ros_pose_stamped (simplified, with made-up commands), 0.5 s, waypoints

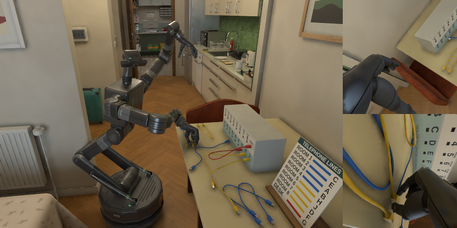R 530 -127 807, 21 -72 -66, 96 29 0, 7, tips 15 31 124, 15 63 125, 6 43 74, -10 40 66, -22 39 59. L 399 299 1266, 0 0 -100, -100 0 0, 96, tips 15 12 123, 21 -106 124, 4 -106 125, -13 -107 122, -28 -104 102. Base. Camera 742 -1349 1557, -25 88 -40, 96 27 -2
right_pose: {position: {x: 0.5300, y: -0.1274, z: 0.8075}, orientation: {x: 0.545, y: 0.731, z: -0.245, w: 0.329}}
right_gripper: {position: 0.0074}
right_thumb: {thumb_x: 0.0149, thumb_y: 0.0307, thumb_z: 0.1244}
right_index: {index_x: 0.0154, index_y: 0.0628, index_z: 0.1252}
right_middle: {middle_x: 0.0062, middle_y: 0.0433, middle_z: 0.0741}
right_ring: {ring_x: -0.0100, ring_y: 0.0403, ring_z: 0.0660}
right_little: {little_x: -0.0217, little_y: 0.0392, little_z: 0.0593}
left_pose: {position: {x: 0.3992, y: 0.2995, z: 1.2657}, orientation: {x: 0.707, y: -0.707, z: 0.000, w: 0.001}}
left_gripper: {position: 0.0960}
left_thumb: {thumb_x: 0.0150, thumb_y: 0.0120, thumb_z: 0.1231}
left_index: {index_x: 0.0211, index_y: -0.1057, index_z: 0.1242}
left_middle: {middle_x: 0.0040, middle_y: -0.1062, middle_z: 0.1253}
left_ring: {ring_x: -0.0125, ring_y: -0.1069, ring_z: 0.1215}
left_little: {little_x: -0.0281, little_y: -0.1044, little_z: 0.1022}
base: {forward: 0.0000, left: 0.0000, turn_left: 0.000}

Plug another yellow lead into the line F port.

right_pose: {position: {x: 0.5299, y: -0.1274, z: 0.8035}, orientation: {x: 0.544, y: 0.730, z: -0.246, w: 0.332}}
right_gripper: {position: 0.0027}
right_thumb: {thumb_x: 0.0151, thumb_y: 0.0344, thumb_z: 0.1244}
right_index: {index_x: 0.0163, index_y: 0.0587, index_z: 0.1255}
right_middle: {middle_x: 0.0062, middle_y: 0.0431, middle_z: 0.0742}
right_ring: {ring_x: -0.0101, ring_y: 0.0402, ring_z: 0.0663}
right_little: {little_x: -0.0214, little_y: 0.0392, little_z: 0.0595}
left_pose: {position: {x: 0.3990, y: 0.2996, z: 1.2657}, orientation: {x: 0.707, y: -0.707, z: 0.000, w: 0.001}}
